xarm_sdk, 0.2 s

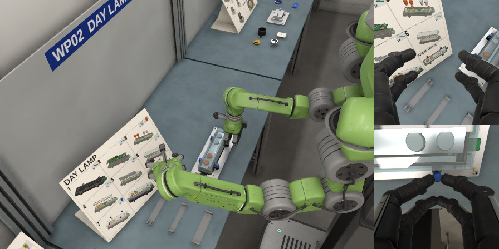R 442 -112 63, 0 -3 -100, 0 -100 3, 7, tips 18 -9 146, 18 14 146, -18 6 145, -18 -5 145. L 587 218 240, 48 -59 -65, -77 -63 0, 60, tips 18 38 147, 18 -38 147, -18 -38 146, -18 38 146. Base. Camera 196 787 1172, 31 -60 -74, -91 -41 -5
right.set_servo_cartesian([442.4, -112.4, 63.4, 178.3, 0.1, 0.0])
right.set_gripper_position(46)
right.move_thumb(18.4, -9.2, 146.1)
right.move_index(18.4, 13.6, 146.2)
right.move_middle(-18.4, 5.7, 145.5)
right.move_ring(-18.4, -5.4, 145.4)
left.set_servo_cartesian([586.7, 218.2, 239.9, 180.0, -49.8, -50.7])
left.set_gripper_position(401)
left.move_thumb(18.4, 37.9, 146.6)
left.move_index(18.4, -37.7, 146.9)
left.move_middle(-18.4, -38.0, 146.5)
left.move_ring(-18.4, 37.9, 146.5)
base.move(0.0, 0.0, 0.0)

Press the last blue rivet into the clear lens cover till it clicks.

right.set_servo_cartesian([443.6, -112.1, 61.8, 177.2, 0.2, -0.1])
right.set_gripper_position(0)
right.move_thumb(18.4, 0.3, 141.5)
right.move_index(18.4, -1.3, 140.2)
right.move_middle(-18.4, -6.9, 139.7)
right.move_ring(-18.4, 6.4, 139.5)
left.set_servo_cartesian([586.9, 218.3, 239.7, 180.0, -49.8, -50.7])
left.set_gripper_position(405)
left.move_thumb(18.4, 38.4, 146.6)
left.move_index(18.4, -37.4, 146.9)
left.move_middle(-18.4, -38.3, 146.5)
left.move_ring(-18.4, 37.6, 146.5)
base.move(-0.1, 0.1, 0.0)
